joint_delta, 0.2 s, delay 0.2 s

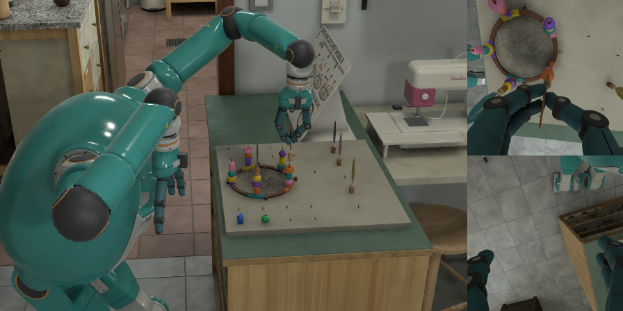R joints 124 98 -50 142 136 -101 -10, 262 -238 1055, 0 0 -100, 0 100 0, 126, tips 0 -75 146, 12 74 147, -12 74 147. L joints 144 76 -103 102 -59 88 65, 480 217 1013, -6 -2 -100, 96 26 -7, 0, tips 0 6 145, 12 -6 146, -12 -7 146. Torso joints 392. Base. Camera 610 -1412 1826, -15 87 -47, 99 17 -1

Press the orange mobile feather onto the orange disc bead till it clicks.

L510505478508502485531500t500484491i500513494m500514493
